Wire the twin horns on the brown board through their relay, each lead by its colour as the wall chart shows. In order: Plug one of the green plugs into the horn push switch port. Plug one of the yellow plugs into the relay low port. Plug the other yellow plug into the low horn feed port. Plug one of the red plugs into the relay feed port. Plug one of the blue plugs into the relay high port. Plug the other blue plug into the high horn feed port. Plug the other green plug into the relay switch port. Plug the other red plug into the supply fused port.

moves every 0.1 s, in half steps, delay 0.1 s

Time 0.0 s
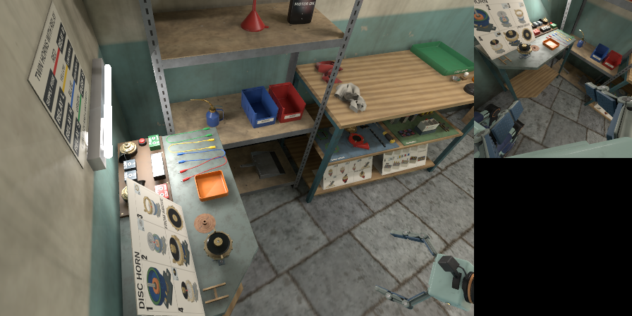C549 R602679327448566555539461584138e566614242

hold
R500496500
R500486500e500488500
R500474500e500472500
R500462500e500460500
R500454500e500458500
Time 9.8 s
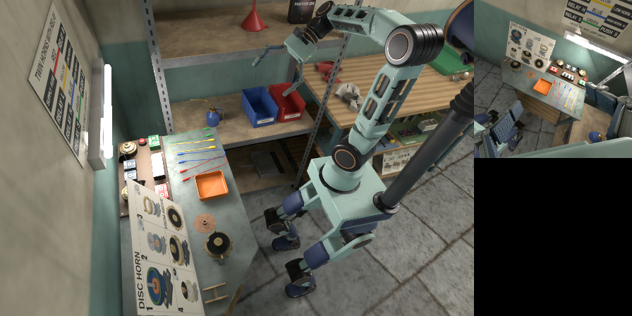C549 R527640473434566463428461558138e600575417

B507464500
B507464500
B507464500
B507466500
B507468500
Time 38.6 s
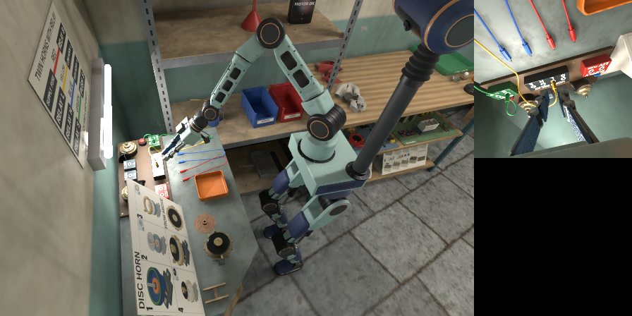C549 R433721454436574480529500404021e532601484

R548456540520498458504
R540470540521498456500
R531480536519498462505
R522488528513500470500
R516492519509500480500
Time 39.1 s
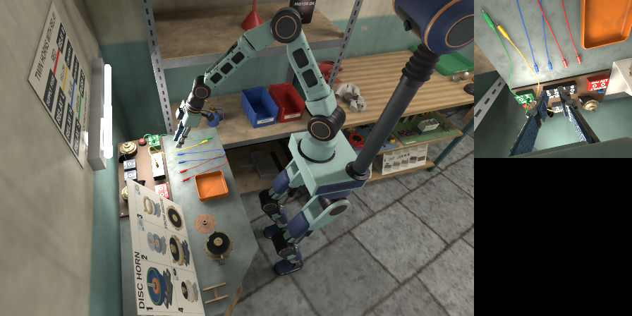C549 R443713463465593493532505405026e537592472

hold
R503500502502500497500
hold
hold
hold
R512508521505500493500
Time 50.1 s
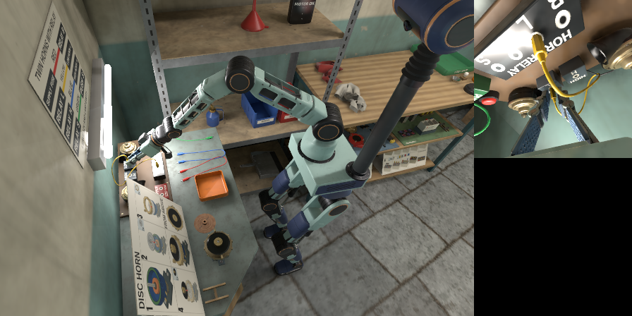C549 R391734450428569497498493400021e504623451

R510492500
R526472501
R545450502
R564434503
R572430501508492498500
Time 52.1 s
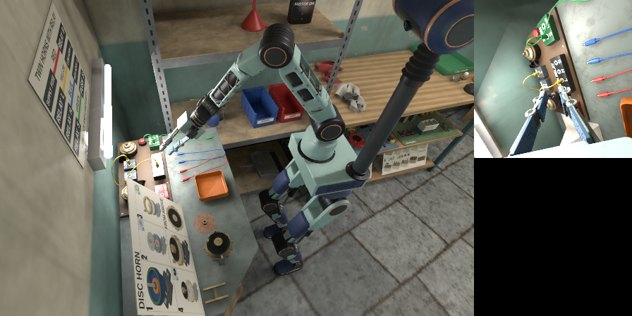C549 R434716452432571481566570528029e527594442

R527520499547442513503
R524522500546442515500
R524524500545442516500
R524526500546442517500
R524526500545442516500
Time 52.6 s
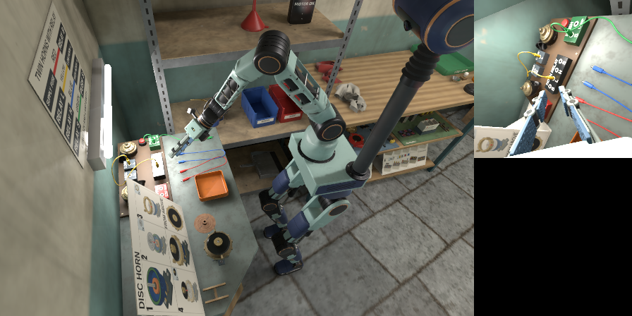C549 R441722452434571475525552582032e523598438

R524528500545442516500
R523532501544444518500
R526538498544442521500e467536477
R524540500540448520500
R519540501533456516500
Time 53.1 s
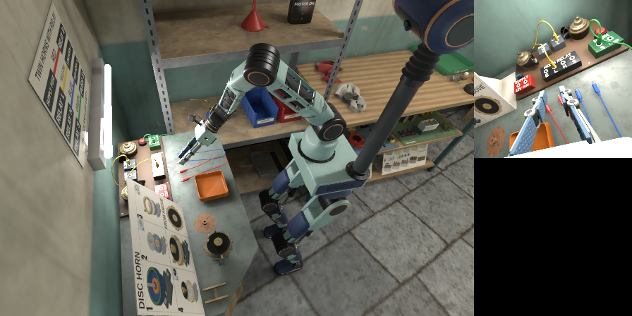C549 R448731452436571469470514594032e516606433

R513538502524468511500
R507534500514480507500
R503524499
R501512498502498501500
hold
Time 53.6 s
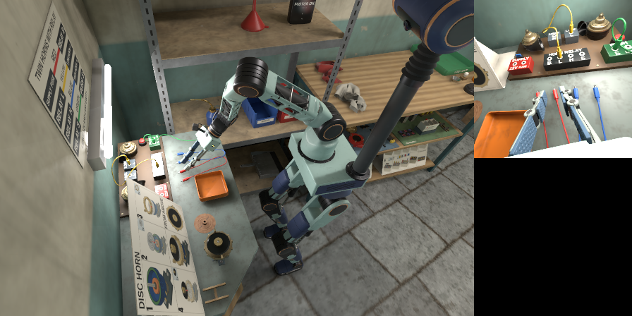C549 R450738452437571467454500589032e510614432

hold
R500500500
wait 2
R491514499501500498497
R485528497
R488534496500500500492
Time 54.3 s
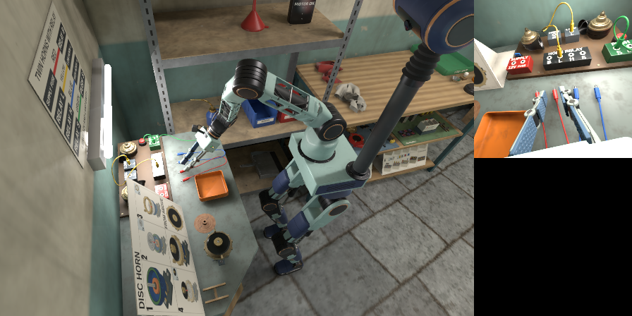C549 R448741451438571467454500589029e509616432

R493528500
R498520499
R500512500
hold
hold
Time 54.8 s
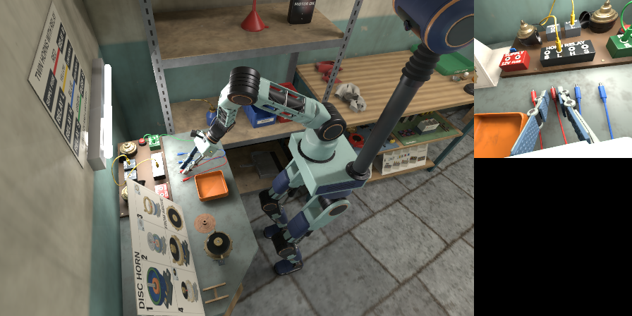C549 R447746451437571467454500589023e506621432

R499502502501500498490
R499502502501500498490
R499502502500500500490
R500502500500500500491
R500500500500500500493
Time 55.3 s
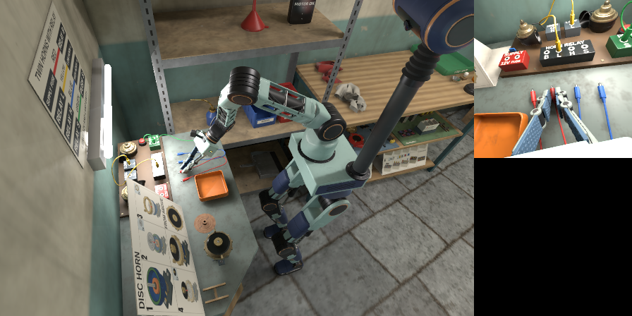C549 R447746451438571467454500589012e506621432

R500500500500500500494
R500500500500500500494
R500492500500500500494
R500480500
R500462500
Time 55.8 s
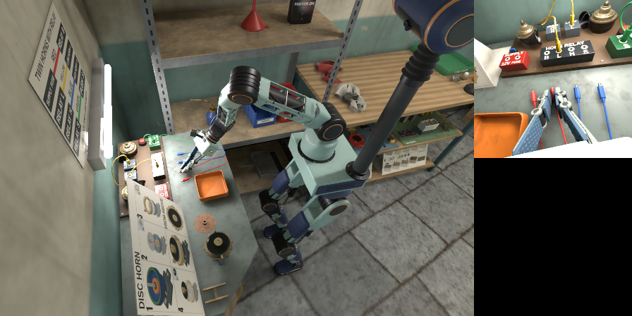C549 R447744452438571468454500589011e507619432

R501452498
R501466498
hold
hold
hold
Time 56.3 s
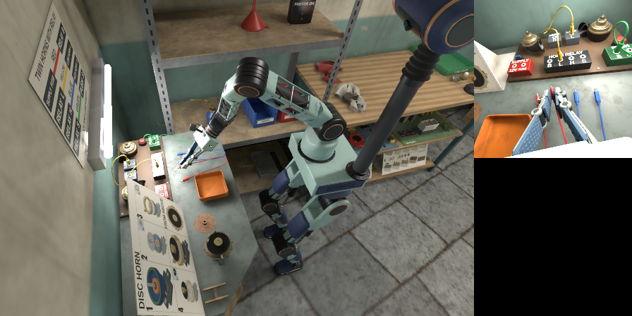C549 R448737451438571467454500589011e511613432

R498482499492510497500
R496466499484520491500
R494460498473532486500
R491462496465544483500
R487466494460550480500
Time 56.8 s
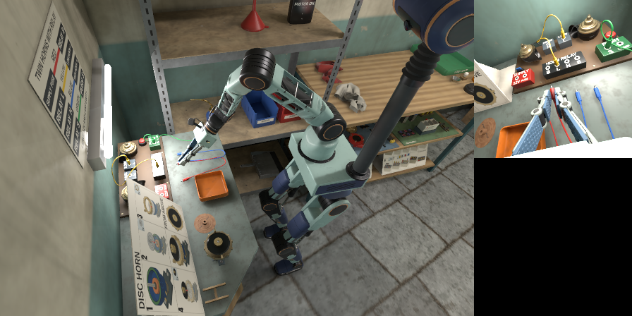C549 R446730451437571469477521595011e517605434

R486468493458552480500
R483472493456552479500
R481474492453554480500
R481476492455554481500
R481478492455554481500
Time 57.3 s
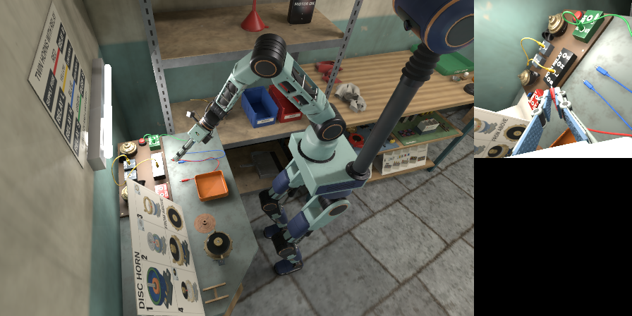C549 R442722449436571471529558576011e523598439

R481480492453554480500
R480482494453552480500
R478482492454552483500
R480484491454554483500
R480486491454554483500
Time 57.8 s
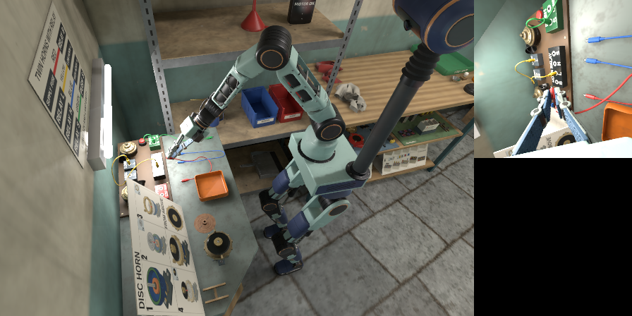C549 R436717446434571473567571522011e526595443

R478484492452556481500e508494506
R477488491452554481500
R475492487454554483500
R474498489453554484500
R475504487451554483500
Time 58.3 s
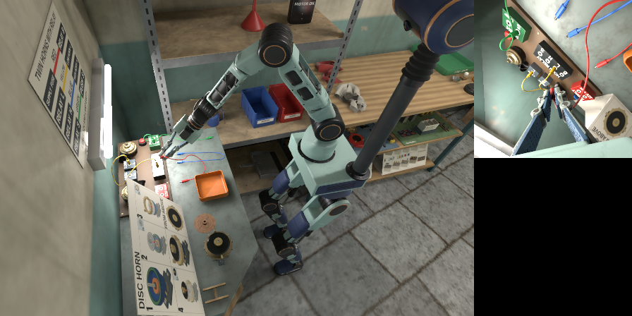C549 R430715443433571476572553456011e527595445

R477514491453554484500
R480522494454552485500
R487532494453552487500
R491538496456550487500
R494540498464540489500
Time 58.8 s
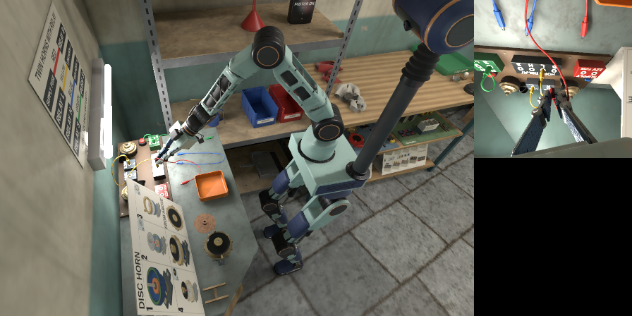C549 R425722441432570478543514411011e521600449

R497538498471530492500
R500534500483518496500
R500526500
R500516500
R500506500500500500500
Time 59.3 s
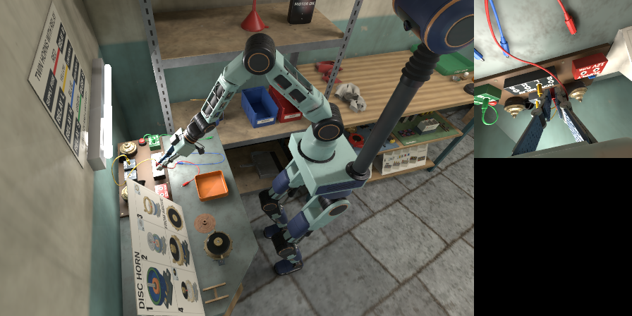C549 R425730441432570479529500404011e516605449

hold
R500500500
hold
hold
hold
